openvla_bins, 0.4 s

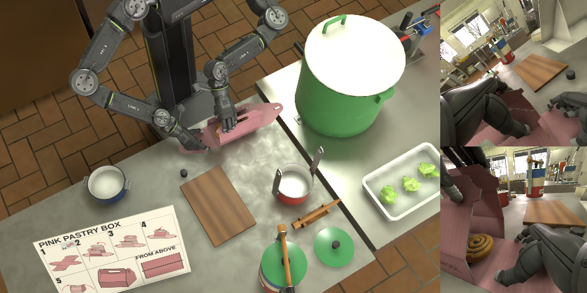R -58 -24 1817, 65 4 76, 43 80 -42, 44, tips 18 2 104, 12 81 104, 5 37 62, -8 34 55, -18 33 51. L 2 -83 1712, -9 55 83, -44 -77 47, 57, tips 13 -4 105, 17 -73 105, 4 -74 105, -10 -73 102, -23 -74 91. Base. Camera 1628, -1 -44 -90

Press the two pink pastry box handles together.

128 128 128 128 128 128 92 128 128 128 128 128 128 128 128 128 128 128 128 128 128 128 125 123 134 132 125 129 167 128 130 128 128 133 128 128 133 128 128 133 128 128 128 128 128 128 128
